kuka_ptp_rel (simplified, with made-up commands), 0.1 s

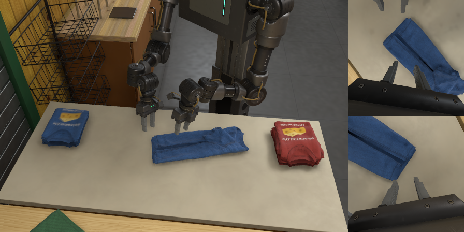R joints 21 -5 -22 82 -66 -80 -9, 495 -6 107, 23 20 -95, 96 12 26, 42. L joints 5 2 -25 112 15 -105 -83, 433 135 143, 16 -7 -98, -98 7 -17, 42. Torso joints 936. Base. Camera 1184 835 1205, -51 -51 -69, -70 71 0

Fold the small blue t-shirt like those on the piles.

R: PTP_REL {A1 0.86, A2 0.07, A3 0.12, A4 -0.91, A5 -3.06, A6 0.35, A7 3.80}
R: GRIP(43.3)
L: PTP_REL {A1 0.54, A2 0.01, A3 0.08, A4 -0.46, A5 -0.14, A6 -0.45, A7 -0.13}
